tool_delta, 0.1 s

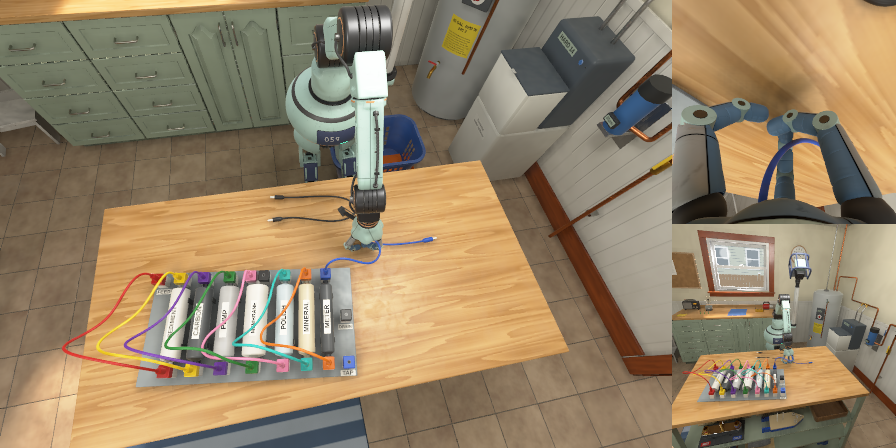R 135 917 377, 9 99 -8, 92 -5 38, 11, tips 0 -27 133, -4 -9 126, -2 3 134. Base. Camera 937, 4 90 44, 100 -4 0

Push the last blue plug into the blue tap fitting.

R500500500500500500536t500485512i535525520m470515512
